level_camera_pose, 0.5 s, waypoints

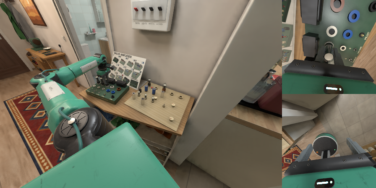R 508 317 74, 0 100 0, 62 0 -79, 110. L -313 463 727, 0 100 1, -43 1 -91, 28. Base. Head 52 40. Camera 567, 0 64 77, 100 0 0
R627579268500600500562500421110 L422616432500600501457501409028 B500500500 E500500

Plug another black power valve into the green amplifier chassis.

R627579269 L422617432501600500457500410000 B500500499
